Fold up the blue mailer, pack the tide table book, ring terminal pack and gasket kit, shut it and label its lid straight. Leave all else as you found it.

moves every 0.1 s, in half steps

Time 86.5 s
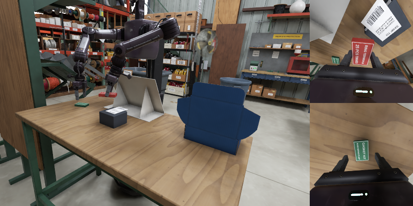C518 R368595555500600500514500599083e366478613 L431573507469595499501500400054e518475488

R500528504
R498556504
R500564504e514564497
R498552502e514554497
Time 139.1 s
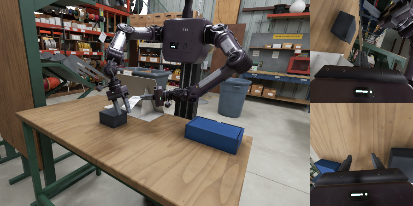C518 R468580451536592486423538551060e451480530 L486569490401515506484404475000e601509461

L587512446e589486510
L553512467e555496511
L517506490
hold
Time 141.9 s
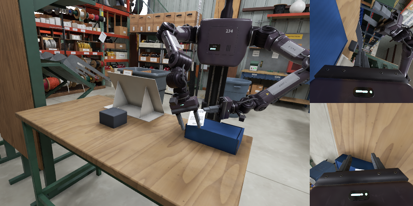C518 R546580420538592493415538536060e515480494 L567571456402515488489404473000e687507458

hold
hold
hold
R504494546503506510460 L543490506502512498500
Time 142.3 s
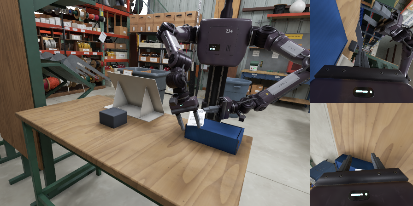C518 R545580421537593493415537537060e515480494 L567571457402515489489404473000e687507458

R510490587506510522460 L587482510506522497500
R514486603506512526460 L606478514506526497500e583440526
R514486605506512526500 L598478515506526497500
R512488603508512525460 L561486508504516498500
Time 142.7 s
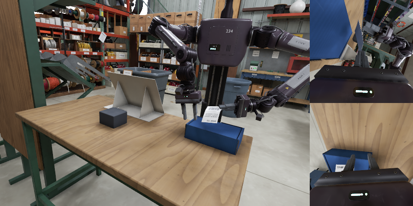C518 R548577443518598495413519547031e503473502 L588567458402517507482406472000e703495463

R509490598508512525461e491474509
R507492592508512523500 L498500502
R506492584508510519500
R505494558505506514500
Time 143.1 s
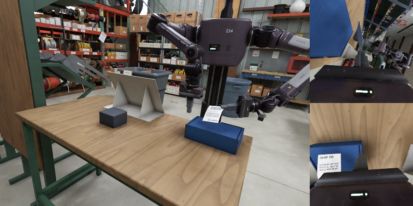C518 R550576461502600499416502554000e501468504 L589567458402517508481406471000e704494463

R505494530
R503496514502502502500
hold
R500500502500500500500
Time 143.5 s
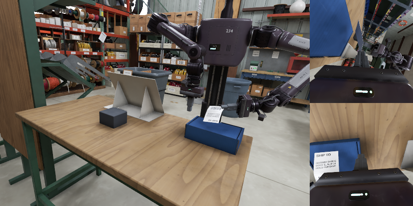C518 R550575463500600500417500555000e501468504 L589567459402517508481406471000e704493463

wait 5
L498498502
hold
hold
hold
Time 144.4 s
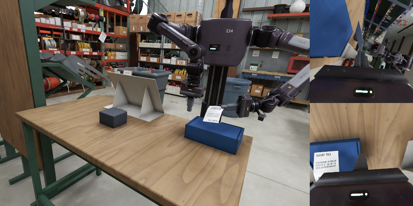C518 R550575463500600500417500555000e501468504 L589567458402517508481406471000e704493463

R536504479 L499518508504500498500
R572508455 L499538510507498493500
R589510443 L503544508511498491500
R585512446e586518448 L505538506513498491500
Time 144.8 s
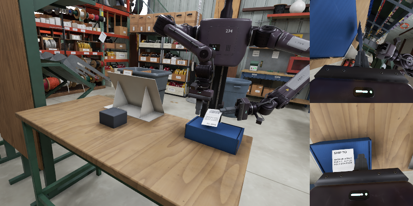C518 R563577455500600500417500555000e513471495 L588573460403521508478409466000e702496463

R567520462 L503530508515500489500
R542526478 L501522508517500486500
R521530492 L497516506519500486500
R510532499 L497512506521500486500
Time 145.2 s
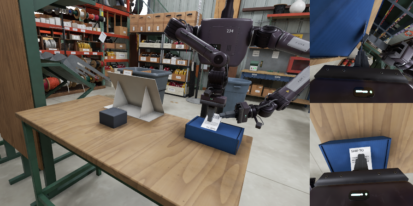C518 R574583449500600500417500555000e524476490 L589579461405528511470416454000e701497462

R504530502 L500510504519500486500
R502524502 L502510504515500489500
R500514502 L500506502509500493500
R498506504 L500502502506500495500
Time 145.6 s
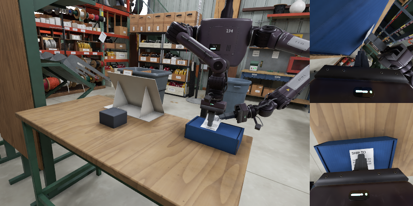C518 R575588448500600500417500555000e526479489 L589581461407534515464425445000e701496461

hold
L498500504
R498498502
hold
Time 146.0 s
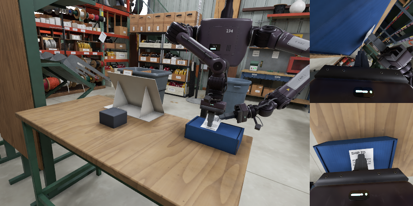C518 R575589449500600500417500555000e526479489 L589581461407535515463426444000e701496461

hold
hold
hold
R496498502
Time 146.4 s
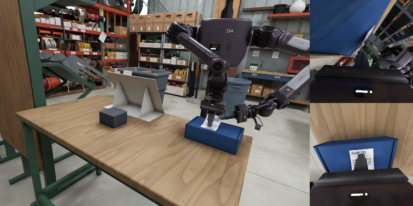C518 R575589449500600500417500555000e526479489 L589581461407535515463426444000e701496461

hold
hold
hold
R498514504
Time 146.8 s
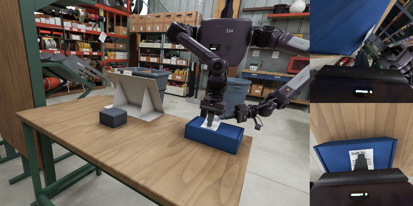C518 R574589448500600500417500555000e526479489 L589581461407535515463426444000e701496461

R496528504 L500498502500500500510
R496520502
R496516502 L500500504
hold
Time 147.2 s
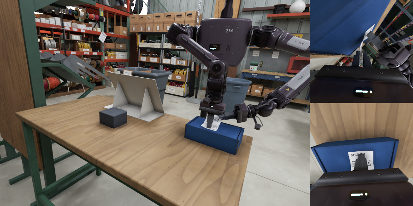C518 R574591449500600499417500555000e527481489 L589581461407535515463426444010e700496461

hold
hold
L500498500
L518490496
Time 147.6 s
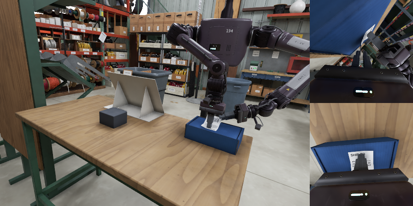C518 R574591449500600499417500555000e527481489 L590581461407535515463426444010e701496461

L538484494
L550480493
L552476493500500500540
L556470493500500500540
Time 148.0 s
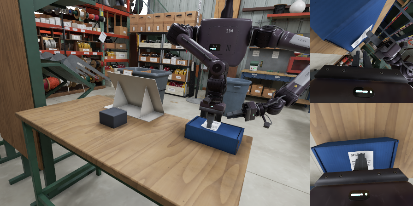C518 R574591448500600499417500555000e527481489 L600577460407535515463426444010e708490466

R498512502 L560462496500500500540
R498502504 L564456498500500500540
R501490508 L566452498500502502540
R517488533 L566450498500502502540
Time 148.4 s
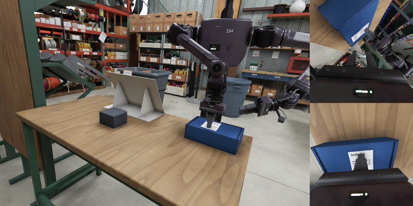C518 R574590449500600500417500555000e526480489 L612570459407535515463426444030e719482477

R533492555 L560452502500500500540
R526510544 L537470507500500500540
R508522517 L513488505500502500540
R498518502 L498500500500502500540
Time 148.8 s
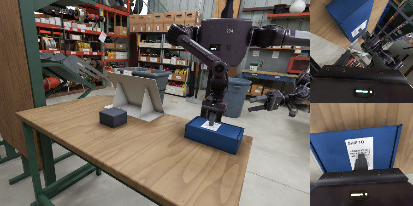C518 R579591456500600499417500555000e526482490 L623561459407535515463426444077e725477487

R496512500 L496502496500500500533
R496500500
R501488506e502488498
R517486531
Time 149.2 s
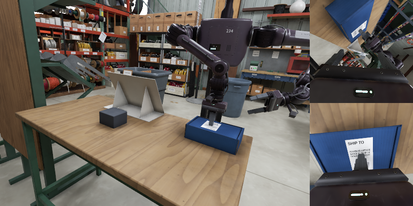C518 R579590456500600500417500555000e526481489 L623562458407534515463426444110e724477486

R535494557
R526512546
R510524519
R498518502
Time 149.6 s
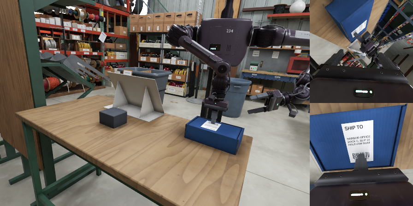C518 R584591464500600499417500555000e527482489 L623562459407534515463426444110e724477487

hold
hold
hold
hold
L498498502
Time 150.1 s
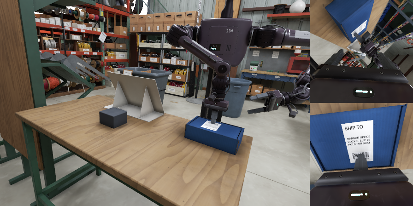C518 R584591464500600499417500555000e527482489 L623562458407534515463426444110e724477486

hold
L498498500
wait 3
R498488502
R497462508500500500540
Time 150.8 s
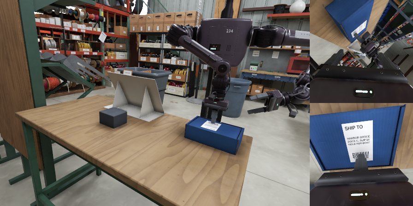C518 R584589464500600500417500555000e527482489 L623562458407534515463426444110e724477486

R489436529500500500540 L498498502
R481426554500500500540e459450514
R478424566500500500540
R476424568500500500540
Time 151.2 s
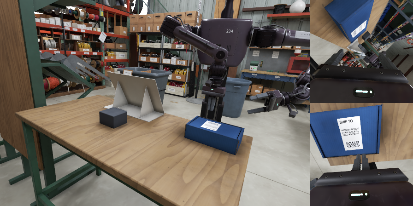C518 R581576473500600499417500555004e518472492 L623562458407534515463426444110e725477487

R476424567502500500540
R476426565502500500540e464454527
R478430562500500500540e475434528
R481438556500500500540e481438528
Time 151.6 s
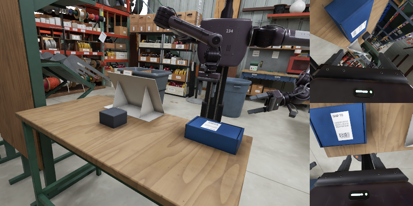C518 R576558489500600499417501555069e510461499 L622562458407534515463426444110e724477487

R488458541502500500540e484464522
R494480523502500500533
R497494508
hold
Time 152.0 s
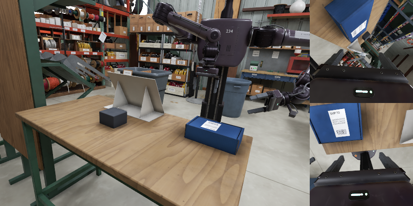C518 R574554493500600500417500555109e507456502 L623562458407534515463426444110e724478487

hold
hold
hold
hold
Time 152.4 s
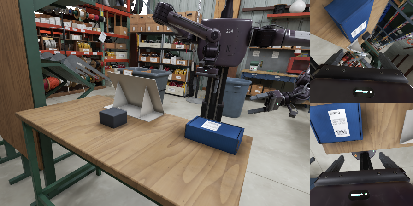C518 R574554492500600500417500555109e507456502 L623562458407534515463426444110e724477487

hold
L500498504
hold
L498500504
L498500504
hold
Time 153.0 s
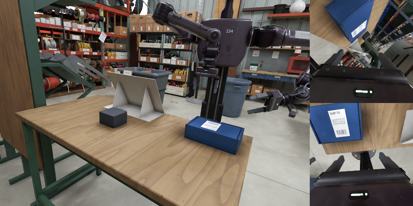C518 R574554492500600500417500555109e507456502 L623562458407534515463426444110e725477487

hold
hold
hold
hold
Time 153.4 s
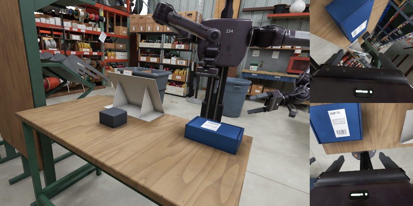C518 R574554492500600500417500555109e507456502 L623562458407534515463426444110e725477487

hold
hold
hold
hold
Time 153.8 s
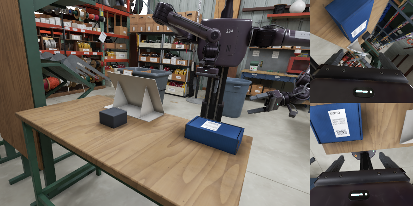C518 R574554492500600500417500555109e507456502 L623562458407534515463426444110e725477487

done
